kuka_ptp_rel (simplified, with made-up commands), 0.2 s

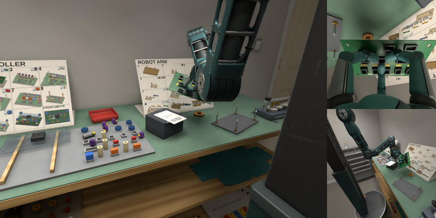R joints 22 10 111 -24 -115 -43, 468 -196 154, 58 -20 -79, 80 35 49, 17, tips 0 -16 135, 15 9 136, -15 9 137. Torso joints 811. Base. Camera -167 290 365, 83 -43 -36, -45 -89 3

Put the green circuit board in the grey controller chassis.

PTP_REL {A1 5.65, A2 2.69, A3 -4.03, A4 -8.88, A5 0.48, A6 -21.65}
GRIP(2.7)
